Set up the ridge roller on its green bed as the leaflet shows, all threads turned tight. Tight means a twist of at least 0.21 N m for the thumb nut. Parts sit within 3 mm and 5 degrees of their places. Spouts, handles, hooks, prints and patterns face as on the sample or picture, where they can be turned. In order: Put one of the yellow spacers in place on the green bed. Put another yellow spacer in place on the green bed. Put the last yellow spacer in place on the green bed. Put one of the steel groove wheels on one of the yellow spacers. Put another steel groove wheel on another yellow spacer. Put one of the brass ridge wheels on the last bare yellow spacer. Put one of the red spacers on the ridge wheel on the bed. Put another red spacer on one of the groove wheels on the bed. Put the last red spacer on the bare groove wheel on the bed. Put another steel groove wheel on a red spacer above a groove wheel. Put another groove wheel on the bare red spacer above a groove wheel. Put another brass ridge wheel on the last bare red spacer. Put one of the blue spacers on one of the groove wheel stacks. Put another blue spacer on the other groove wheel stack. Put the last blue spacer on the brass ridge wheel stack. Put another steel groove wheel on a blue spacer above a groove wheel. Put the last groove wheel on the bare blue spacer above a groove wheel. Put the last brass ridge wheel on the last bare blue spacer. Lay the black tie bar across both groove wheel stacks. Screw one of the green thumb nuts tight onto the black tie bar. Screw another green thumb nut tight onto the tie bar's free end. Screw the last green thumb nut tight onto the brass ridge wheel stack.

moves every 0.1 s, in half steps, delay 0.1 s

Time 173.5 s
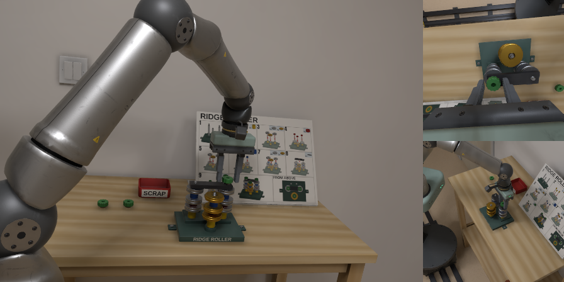C515 R522587484500600500408500461038e482494411

R500500500500392500500
R499500498500392500500
R500502500500394500500
R500502500500394500500
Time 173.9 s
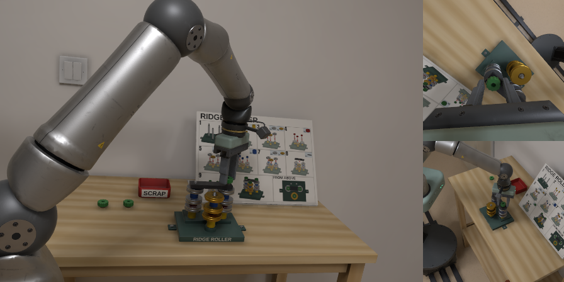C515 R522587484500600500477500403038e487495408

R500500500500400500500e529512480
R500500500500438500500
R502500499500480500500
hold
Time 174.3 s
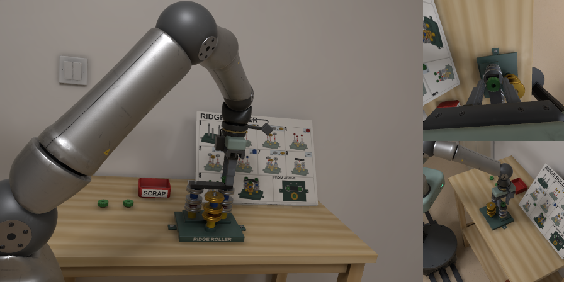C515 R522587484500600500515500401038e491497405

R500500500500500500480
R500500500
hold
hold
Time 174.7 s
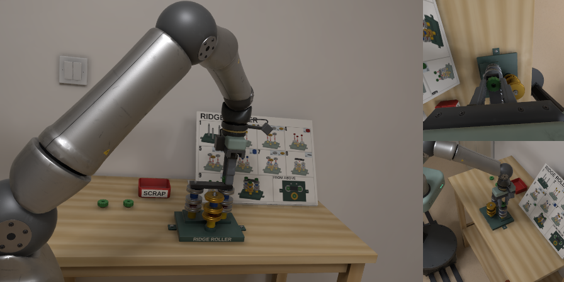C515 R523587484500600500515500401029e491497405

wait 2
R500500500500548500500
R500500500500594500500
R500500500500606500500
R500500500500606500500
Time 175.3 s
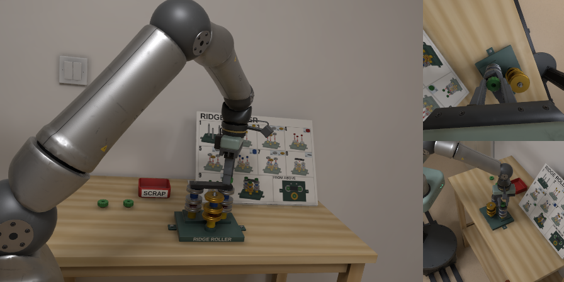C515 R523587484500600500460500408029e487495408

R500500500500608500500
R500500500500608500500
R500500500500608500500
R500500500500608500500
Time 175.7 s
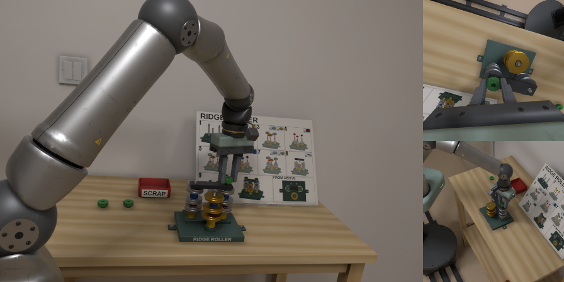C515 R522587484500600500402500478029e481493412

R500500500500608500500
R500500500500606500500
R500500500500606500500
R500500500500608500500
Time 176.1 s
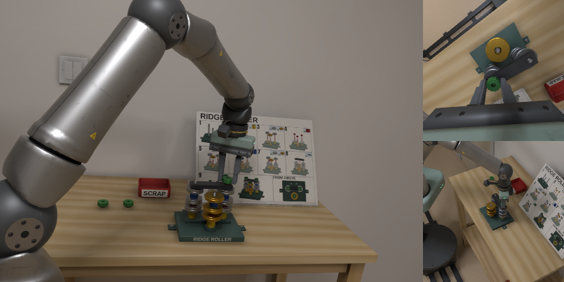C515 R522587484500600500413500548029e476492415

R500500500500608500500
R500500500500608500500
R500500500500608500500
R500500500500608500500
